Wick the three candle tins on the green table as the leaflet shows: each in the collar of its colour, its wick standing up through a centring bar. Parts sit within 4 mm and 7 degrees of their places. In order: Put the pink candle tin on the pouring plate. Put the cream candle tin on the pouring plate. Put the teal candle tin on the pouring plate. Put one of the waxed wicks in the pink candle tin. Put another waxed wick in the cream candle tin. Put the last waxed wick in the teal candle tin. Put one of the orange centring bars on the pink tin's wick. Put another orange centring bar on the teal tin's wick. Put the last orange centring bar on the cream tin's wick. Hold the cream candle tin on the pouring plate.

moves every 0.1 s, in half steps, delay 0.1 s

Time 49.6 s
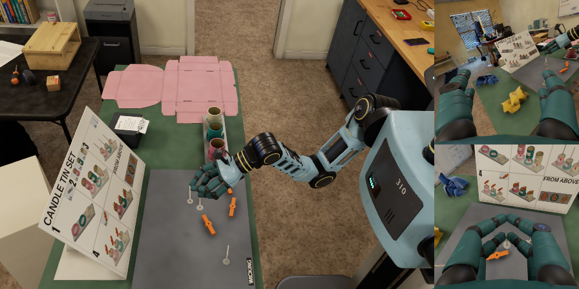C544 R496690402419556482478500598000t519494631i519508630m481508631r481492631e593708437 L543660295417516553555524580112t519566631i519434631m481434631r481566631e627710297

R528484639503520500500
R528484639502518501500
R528484636500518500500
R528484636501520498500
R528482636501520498500e522494544
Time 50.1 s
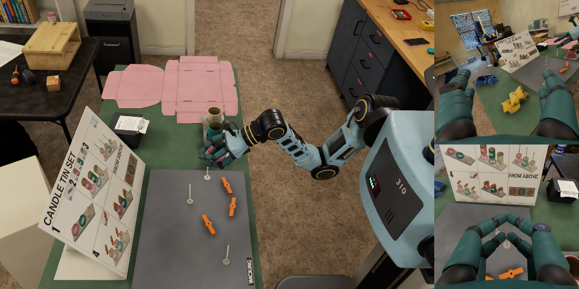C544 R500687426417556491489500599000t519494631i519508630m481508631r481492631e600709446 L543660295417516553555524580112t519566631i519434631m481434631r481566631e627710297

R527482638503520500500e522494544
R528482636502518501500e520492543
R529484632502518501500e520492537
R526492619503516500500
R522504601
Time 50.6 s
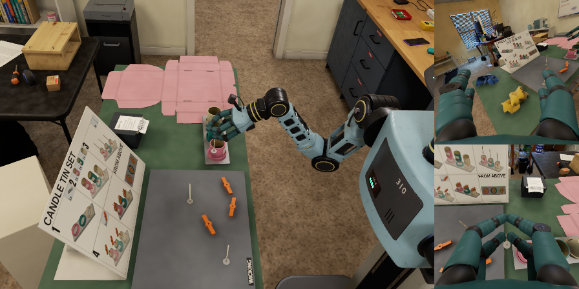C544 R505683453417556501501499600000t519494631i519508630m481508631r481492631e604708454 L543660295417516553555524580112t519566631i519434631m481434631r481566631e627710297

R516516575
R511524546500504500500
R506524522
hold
hold
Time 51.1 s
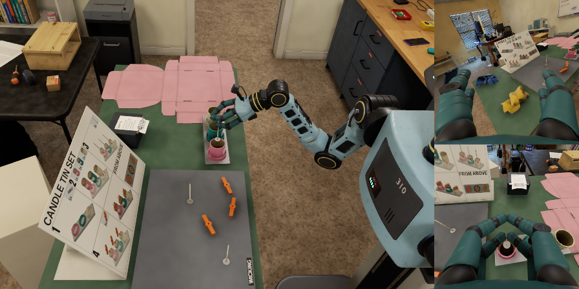C544 R509686470417556506507499600000t519494631i519508630m481508631r481492631e608708457 L543660295417516553555524580112t519566631i519434631m481434631r481566631e627710297

hold
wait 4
R504498498
hold
hold
hold
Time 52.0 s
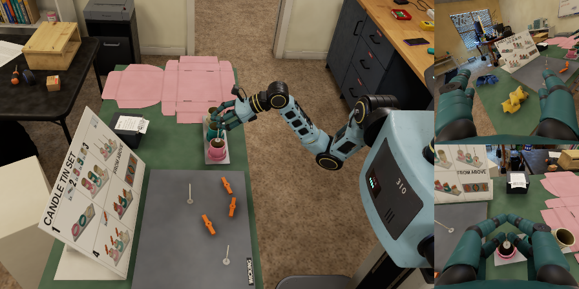C544 R509687470418556507508499600000t519494631i519508630m481508631r481492631e609708456 L543660295417516553555524580112t519566631i519434631m481434631r481566631e627710297

R504514498
R504530498
R504550498499500502500
R504562498
R504568498
R503564500
